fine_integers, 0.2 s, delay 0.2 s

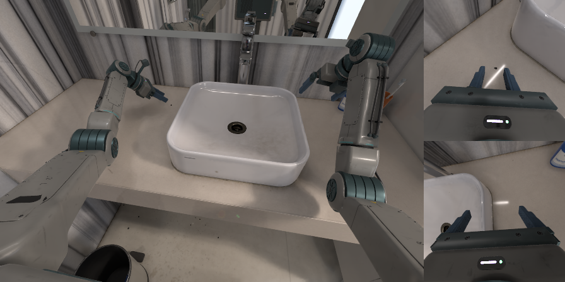R 792 -254 992, 45 18 -87, 4 -98 -18, 110. L 857 370 873, 42 -56 -71, -80 -60 0, 42. Head 10 45. Camera 136 15 1350, 70 12 -70, 17 -99 0
79201,-25376,99226,-28710,7,-6937,11000,85720,36964,87260,23533,-11668,9655,4209,1729,7772

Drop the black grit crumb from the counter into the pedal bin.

79192,-25389,99229,-28714,4,-6938,11000,85952,36432,86895,25332,-9667,8399,4209,1733,7773
